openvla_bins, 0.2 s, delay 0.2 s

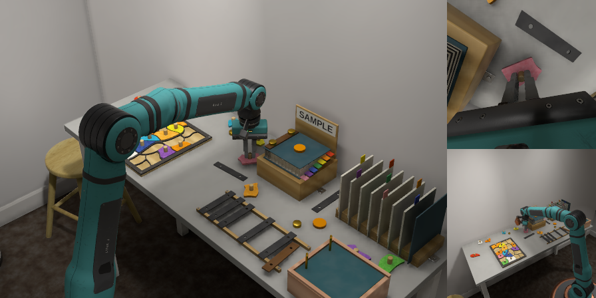R 87 16 1996, 4 81 58, -100 2 3, 13. Base. Camera 1212, -4 -81 -58

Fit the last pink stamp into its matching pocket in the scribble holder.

96 111 144 127 107 113 1 128 128 128
